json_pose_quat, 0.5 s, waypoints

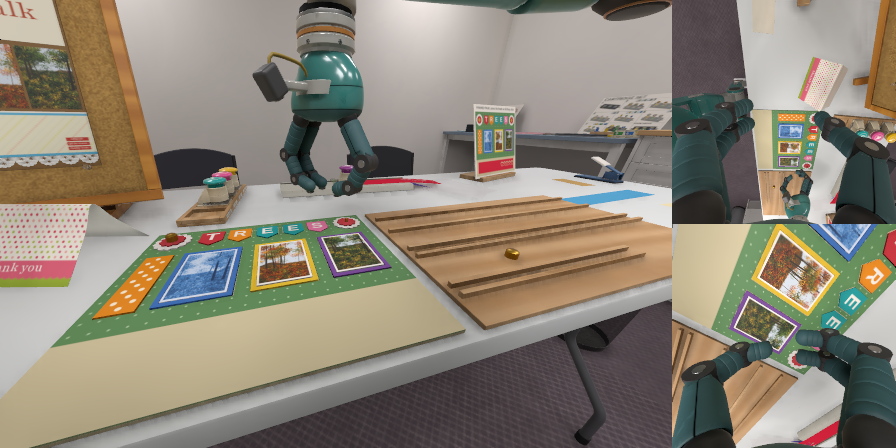R 463 -81 845, 1 1 -100, 80 60 1, 22, tips 0 -20 130, 12 19 131, -12 19 131. L 399 295 1045, 0 0 -100, 100 0 0, 67, tips 0 43 146, 12 -41 146, -12 -41 146. Base. Head -14 24. Camera 183 -23 928, 88 -23 -41, -25 -97 0
{"right": {"position": [0.463, -0.081, 0.845], "rotation": [0.002, 0.448, 0.894, 0.007], "gripper": 0.022, "thumb": [0.000, -0.020, 0.130], "index": [0.012, 0.019, 0.131], "middle": [-0.012, 0.019, 0.131]}, "left": {"position": [0.399, 0.295, 1.045], "rotation": [0.002, 0.708, 0.707, 0.002], "gripper": 0.067, "thumb": [0.000, 0.043, 0.146], "index": [0.012, -0.041, 0.146], "middle": [-0.012, -0.041, 0.146]}, "base": [0.000, 0.000, 0.000], "head": [-0.250, 0.419]}

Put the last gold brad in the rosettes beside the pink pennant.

{"right": {"position": [0.390, -0.273, 0.833], "rotation": [-0.003, 0.203, 0.979, 0.006], "gripper": 0.023, "thumb": [0.000, -0.021, 0.130], "middle": [-0.012, 0.019, 0.130]}, "left": {"position": [0.399, 0.294, 1.045], "rotation": [0.001, 0.708, 0.706, 0.002], "gripper": 0.068, "index": [0.012, -0.042, 0.146], "middle": [-0.012, -0.042, 0.146]}}
